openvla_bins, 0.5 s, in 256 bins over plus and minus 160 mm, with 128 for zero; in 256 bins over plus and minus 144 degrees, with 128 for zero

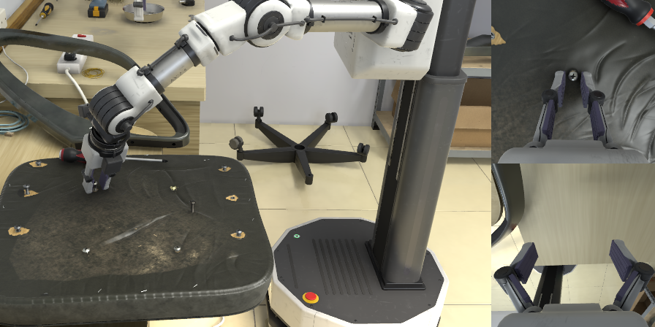R -302 -426 1818, -5 87 49, -6 -49 87, 96. L -301 38 1276, -32 61 73, 82 -20 53, 22. Camera 767, 5 -87 -49

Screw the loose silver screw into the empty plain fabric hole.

128 128 128 128 128 128 255 125 126 132 119 131 121 58
